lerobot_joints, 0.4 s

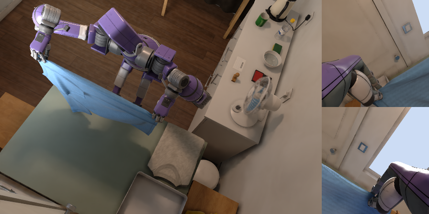R joints 139 65 -45 110 -97 107 -140, 439 -297 1288, 26 3 -97, 97 0 26, 0, tips 16 30 123, 21 46 124, 3 45 124, -13 47 122. L joints 143 67 -52 108 84 -103 39, 448 303 1287, 26 -5 -97, -97 0 -26, 1, tips 15 -30 124, 21 -46 124, 2 -46 125, -13 -47 122. Torso joints 382. Base. Camera 916 343 2426, -42 -3 -91, -41 90 16
{"right_j1.pos": 139.0, "right_j2.pos": 65.0, "right_j3.pos": -45.2, "right_j4.pos": 110.0, "right_j5.pos": -96.9, "right_j6.pos": 106.9, "right_j7.pos": -139.9, "right_grip.pos": 0, "right_thumb_x.pos": 15.8, "right_thumb_y.pos": 30.3, "right_thumb_z.pos": 123.4, "right_index_x.pos": 20.7, "right_index_y.pos": 46.2, "right_index_z.pos": 124.2, "right_middle_x.pos": 3.0, "right_middle_y.pos": 44.9, "right_middle_z.pos": 124.2, "right_ring_x.pos": -12.7, "right_ring_y.pos": 47.4, "right_ring_z.pos": 121.9, "left_j1.pos": 142.8, "left_j2.pos": 66.9, "left_j3.pos": -51.7, "left_j4.pos": 108.1, "left_j5.pos": 84.4, "left_j6.pos": -102.8, "left_j7.pos": 38.6, "left_grip.pos": 1, "left_thumb_x.pos": 15.1, "left_thumb_y.pos": -30.3, "left_thumb_z.pos": 124.1, "left_index_x.pos": 20.7, "left_index_y.pos": -46.2, "left_index_z.pos": 124.2, "left_middle_x.pos": 2.4, "left_middle_y.pos": -46.3, "left_middle_z.pos": 125.3, "left_ring_x.pos": -12.8, "left_ring_y.pos": -46.5, "left_ring_z.pos": 121.8, "t1.pos": 382.2, "forward.pos": 0.0, "left.pos": 0.0, "turn_left.pos": 0.0}

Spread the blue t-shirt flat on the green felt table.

{"right_j1.pos": 139.7, "right_j2.pos": 61.7, "right_j3.pos": -46.0, "right_j4.pos": 105.6, "right_j5.pos": -103.0, "right_j6.pos": 103.2, "right_j7.pos": -143.3, "right_grip.pos": 0, "right_thumb_x.pos": 18.5, "right_thumb_y.pos": 61.3, "right_thumb_z.pos": 110.2, "right_index_x.pos": 18.7, "right_index_y.pos": 27.8, "right_index_z.pos": 114.9, "right_middle_x.pos": 5.2, "right_middle_y.pos": 37.1, "right_middle_z.pos": 119.6, "right_ring_x.pos": -12.7, "right_ring_y.pos": 47.6, "right_ring_z.pos": 121.9, "left_j1.pos": 144.6, "left_j2.pos": 63.8, "left_j3.pos": -54.1, "left_j4.pos": 103.6, "left_j5.pos": 78.9, "left_j6.pos": -98.4, "left_j7.pos": 36.0, "left_grip.pos": 0, "left_thumb_x.pos": 19.0, "left_thumb_y.pos": -65.5, "left_thumb_z.pos": 108.5, "left_index_x.pos": 18.5, "left_index_y.pos": -27.8, "left_index_z.pos": 114.1, "left_middle_x.pos": 4.9, "left_middle_y.pos": -37.8, "left_middle_z.pos": 119.5, "left_ring_x.pos": -12.8, "left_ring_y.pos": -47.4, "left_ring_z.pos": 121.8, "t1.pos": 382.2, "forward.pos": -0.1, "left.pos": 0.0, "turn_left.pos": 0.0}
